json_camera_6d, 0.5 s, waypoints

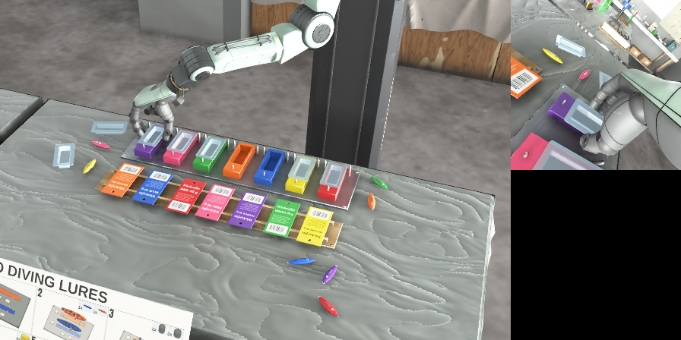R -281 -105 1853, -5 78 63, -95 -23 21, 49, tips 20 18 149, 31 86 150, 8 86 150, -13 49 76. Base. Camera 1113, 2 -78 -62
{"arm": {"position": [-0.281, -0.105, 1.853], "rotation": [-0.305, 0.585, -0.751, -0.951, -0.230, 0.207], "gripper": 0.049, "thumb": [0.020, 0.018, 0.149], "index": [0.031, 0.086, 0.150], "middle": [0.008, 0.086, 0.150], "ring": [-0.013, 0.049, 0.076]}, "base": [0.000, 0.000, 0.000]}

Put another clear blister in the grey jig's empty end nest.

{"arm": {"position": [-0.281, -0.103, 1.854], "rotation": [-0.318, 0.582, -0.748, -0.946, -0.241, 0.215], "gripper": 0.057, "thumb": [0.020, 0.013, 0.149], "index": [0.031, 0.091, 0.150], "middle": [0.008, 0.090, 0.150], "ring": [-0.013, 0.049, 0.076]}, "base": [0.000, 0.000, 0.000]}
